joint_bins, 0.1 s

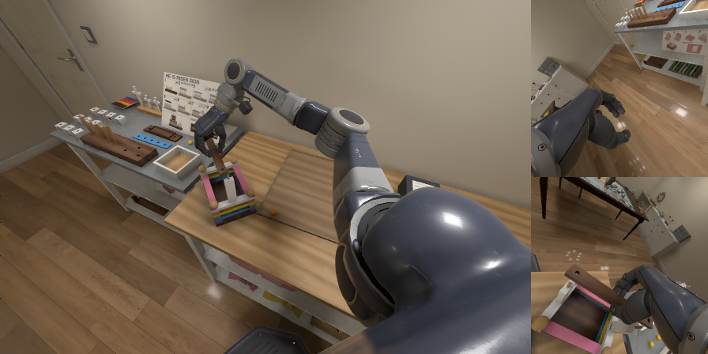R joints 35 89 -74 51 113 -85 -64, 603 -190 259, 1 1 -100, 17 99 1, 19, tips 15 29 124, 24 63 125, 6 63 126, -10 43 56, -22 42 51. L joints 88 55 -50 118 57 -101 12, 386 410 251, 0 0 -100, -99 -17 0, 32, tips 15 -23 124, 23 -70 125, 7 -70 125, -10 -40 66, -22 -39 59. Torso joints 615. Base. Head -34 46. Camera 100 -45 657, 57 -39 -72, -56 -83 0

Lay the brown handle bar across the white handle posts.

129 127 128 128 128 127 127 10 128 128 128 128 128 128 128 128 128 128 128 128 128 128 128 128 128 128 128 128 128 128 86 128 128 128 128 128 128 128 128 128 128 128 128 128 128 128 128 128 128 128 128 128
